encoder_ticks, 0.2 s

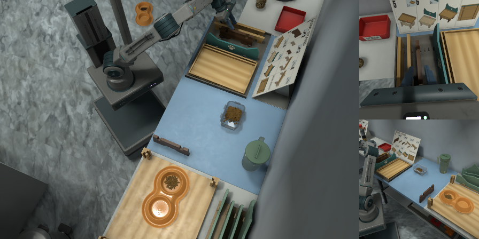R joints -56 47 51 77 -75 69 -89, 224 663 133, 51 31 -80, 51 -86 -1, 28. Torso joints 391. Base. Camera 1022 -195 1502, -34 20 -92, 57 82 -4
1405,2581,2626,2920,1197,2834,1034,28,391,0,0,2048

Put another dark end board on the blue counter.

1406,2605,2614,2911,1187,2818,1026,28,391,0,0,2048
